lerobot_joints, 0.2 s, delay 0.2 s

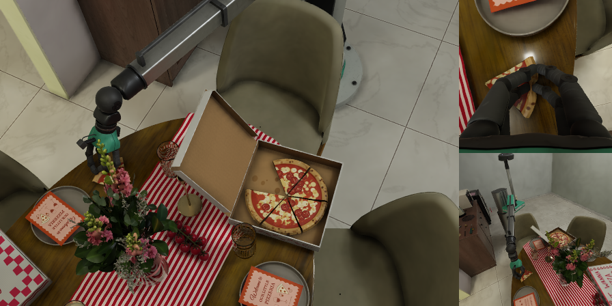R joints 48 260 295 5 -61 89, 836 -845 25, 38 -31 -87, -73 -68 -8, 0, tips 18 -3 147, 18 7 148, -18 0 144, -18 -17 145. Torso joints 659. Camera 1579 -455 1425, -47 0 -88, 8 100 -5
{"j1.pos": 48.0, "j2.pos": 260.1, "j3.pos": 295.0, "j4.pos": 5.0, "j5.pos": -61.1, "j6.pos": 88.5, "grip.pos": 0, "thumb_x.pos": 18.4, "thumb_y.pos": -2.6, "thumb_z.pos": 147.0, "index_x.pos": 18.4, "index_y.pos": 6.6, "index_z.pos": 148.1, "middle_x.pos": -18.4, "middle_y.pos": 0.1, "middle_z.pos": 144.2, "ring_x.pos": -18.4, "ring_y.pos": -17.0, "ring_z.pos": 145.4, "t1.pos": 658.6}

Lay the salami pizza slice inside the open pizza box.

{"j1.pos": 48.0, "j2.pos": 260.0, "j3.pos": 294.9, "j4.pos": 4.9, "j5.pos": -61.0, "j6.pos": 88.5, "grip.pos": 0, "thumb_x.pos": 18.4, "thumb_y.pos": 23.5, "thumb_z.pos": 130.7, "index_x.pos": 18.4, "index_y.pos": -31.3, "index_z.pos": 122.3, "middle_x.pos": -18.4, "middle_y.pos": -27.8, "middle_z.pos": 123.8, "ring_x.pos": -18.4, "ring_y.pos": 15.4, "ring_z.pos": 127.9, "t1.pos": 682.5}
